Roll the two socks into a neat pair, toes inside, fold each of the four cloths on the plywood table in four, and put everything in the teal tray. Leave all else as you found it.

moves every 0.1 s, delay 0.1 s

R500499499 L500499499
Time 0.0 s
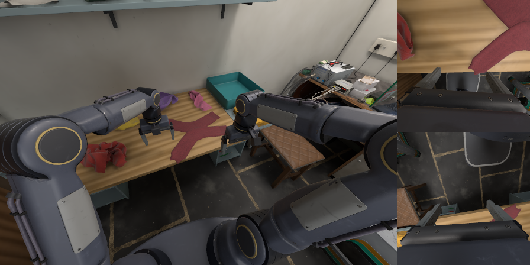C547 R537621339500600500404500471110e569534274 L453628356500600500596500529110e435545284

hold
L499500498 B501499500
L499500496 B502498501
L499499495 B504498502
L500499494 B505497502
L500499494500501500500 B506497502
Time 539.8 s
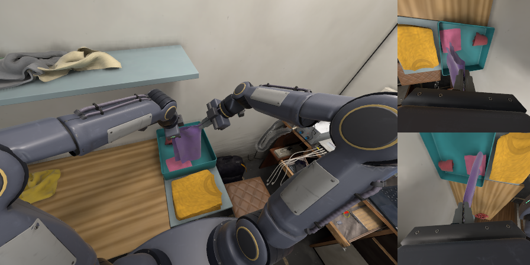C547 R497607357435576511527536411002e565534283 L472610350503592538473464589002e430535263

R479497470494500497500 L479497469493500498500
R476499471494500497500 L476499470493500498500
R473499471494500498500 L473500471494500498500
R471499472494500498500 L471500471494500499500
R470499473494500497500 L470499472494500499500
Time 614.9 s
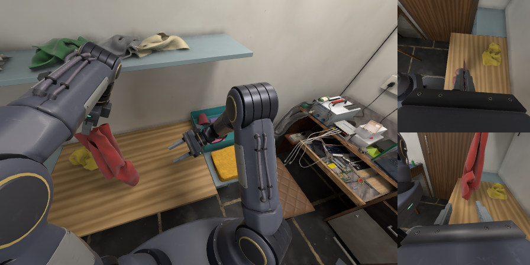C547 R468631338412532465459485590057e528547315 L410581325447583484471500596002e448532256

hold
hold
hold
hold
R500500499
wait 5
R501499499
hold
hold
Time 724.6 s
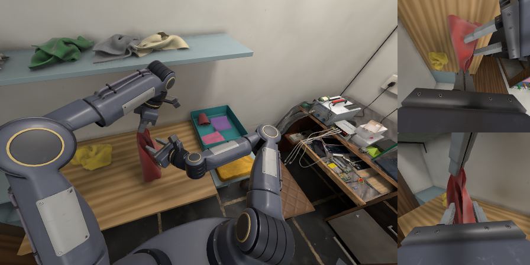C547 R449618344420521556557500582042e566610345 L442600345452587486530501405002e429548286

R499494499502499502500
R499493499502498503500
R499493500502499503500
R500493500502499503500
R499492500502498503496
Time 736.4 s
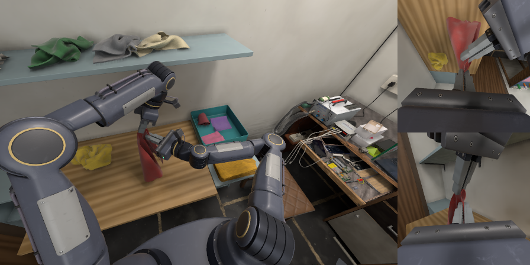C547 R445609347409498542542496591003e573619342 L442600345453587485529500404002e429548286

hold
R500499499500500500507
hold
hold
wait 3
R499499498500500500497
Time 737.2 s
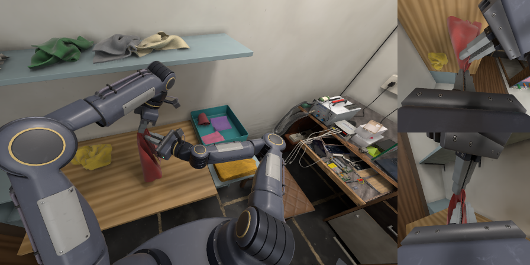C547 R445609347409498542542496591010e573619342 L442600345453587485530500404002e429548286

hold
hold
R500500499500500500497
hold
R500500499500500500504
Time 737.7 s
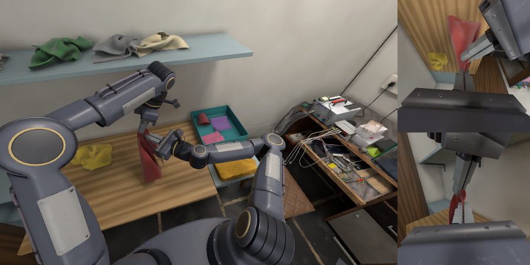C547 R445608347409498542542496591003e573619342 L442600345453587485529500404002e429548286

hold
hold
hold
R500499499500500500497
hold
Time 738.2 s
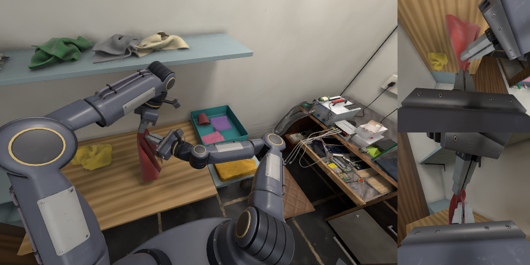C547 R445609347409498542542497591004e573620342 L442600345453587485529500404002e429548286

hold
hold
hold
hold
hold
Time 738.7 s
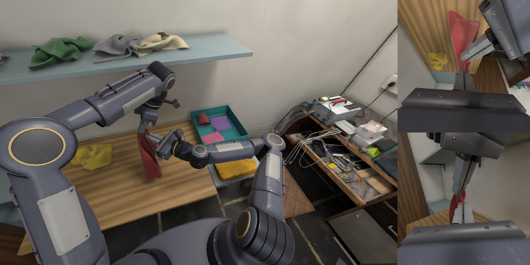C547 R445608347409498542542497591003e573620342 L442600345453587485529500404002e429548286

hold
hold
hold
hold
hold
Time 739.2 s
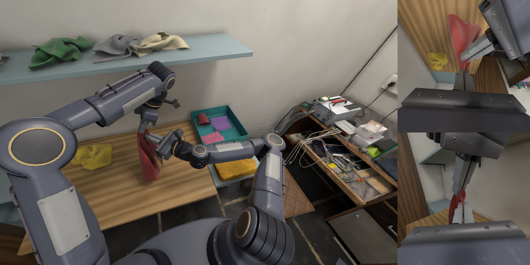C547 R445608347409498542542497591003e573620342 L442600345453587485529500404002e429548286

hold
hold
hold
hold
hold
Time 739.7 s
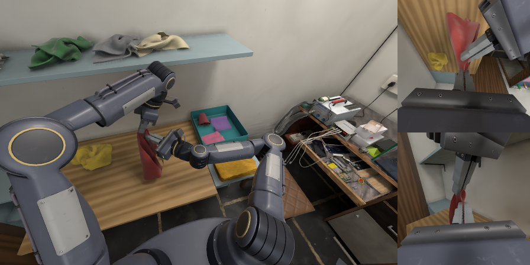C547 R445608347409498542542497591003e573620342 L442600345453587485529500404002e429548286

hold
hold
hold
hold
hold
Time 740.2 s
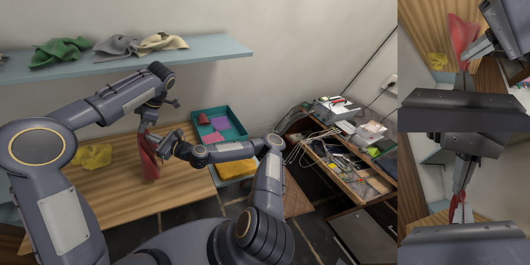C547 R445608347409498542542497591003e573620342 L442600345453587485529500404002e429548286

hold
hold
hold
hold
hold
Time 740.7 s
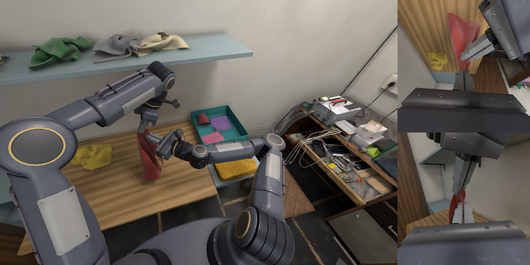C547 R445608347409498542542497591003e573620342 L442600345453587485529500404002e429548286

hold
hold
hold
hold
hold
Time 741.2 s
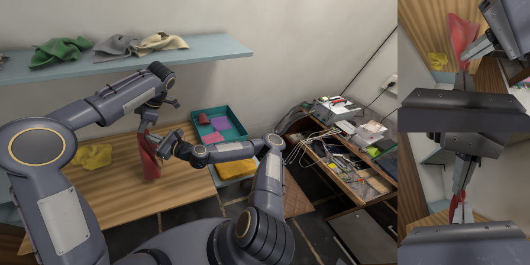C547 R445608347409498542542497591003e573620342 L442600345453587485529500404002e429548286

hold
hold
hold
hold
hold
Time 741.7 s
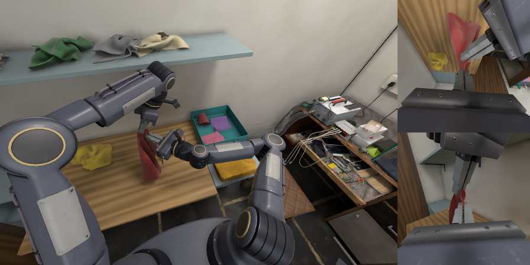C547 R445608347409498542542497591003e573620342 L442600345453587485529500404002e429548286

hold
R500500499500500500509
hold
R500501499
hold
hold
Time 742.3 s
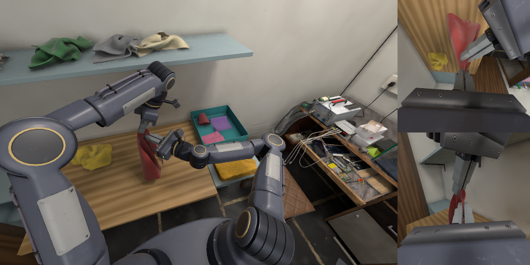C547 R445609347409498541541497591004e573620342 L442601345453587485529500404002e429548286

hold
hold
hold
hold
hold
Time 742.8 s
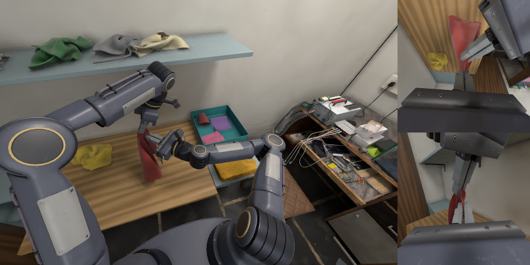C547 R445609347409498541541497591004e573620342 L442601345453587485529500404002e429548286

hold
hold
R500501499501498499500
R500503500502496499500
R501505501502495499500
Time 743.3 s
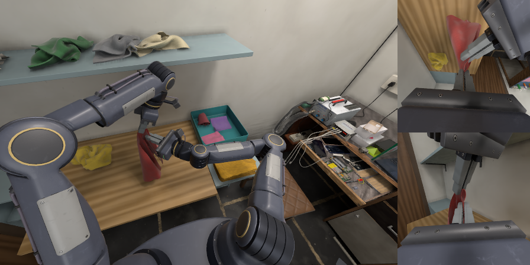C547 R445609347408497539539495592004e575620342 L442601345453587485529500404002e429548286

R501506501502494500509
R502506501501494500500
R502506501501494499500
R501506501502494499500
R501507501502494499500
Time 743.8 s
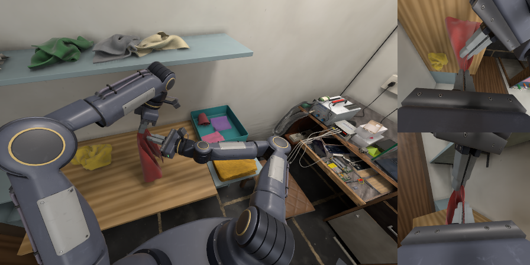C547 R446611348404496529529492595004e578621340 L442601345453587485529500404002e429548286

R502506500502494499500
R502506500501493499500
R501506500499493499500
R501506500499493499500
R501506499499494499500
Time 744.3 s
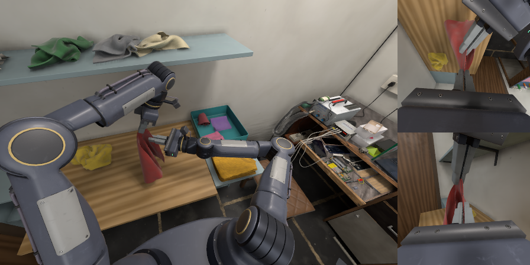C547 R446614348402497517518491598004e582621338 L442601345453587485530500404002e429548286

R501507499499494499500
R501506499498494499500
R502506499498493499500
R502506499499493499500
R502506498499493499500
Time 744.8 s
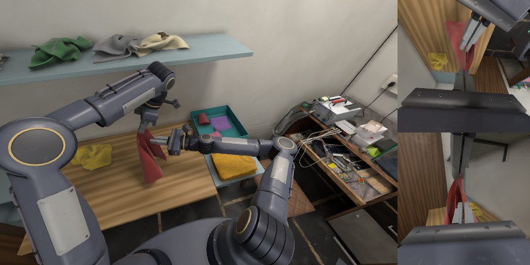C547 R447617348400498506506493600004e583620337 L442601345453587485529500404002e429548286

R501506498499493499500
R501506498499494499500
R501505499499496499500
hold
R500501499500499500500
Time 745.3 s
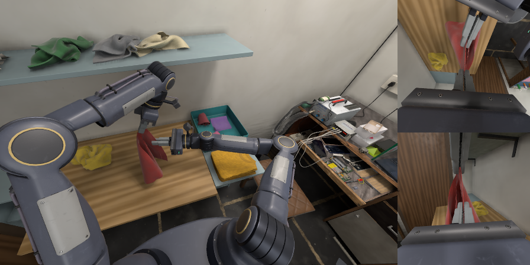C547 R448620348400499496496495600004e583618337 L442601345453587485529500404002e429548286

hold
hold
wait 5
R496500497
R493500495500500499510
R492500495500500499509
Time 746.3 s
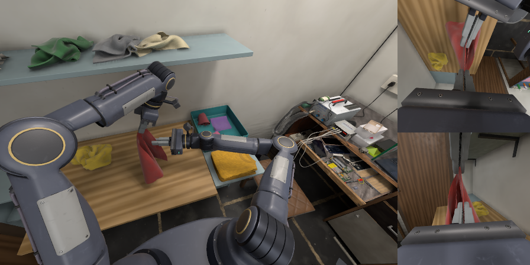C547 R447620348400498495495495600004e583619338 L442601345453587485530500404002e429548286

R494500496
R495500497
R496500497
R497500498
R498501499
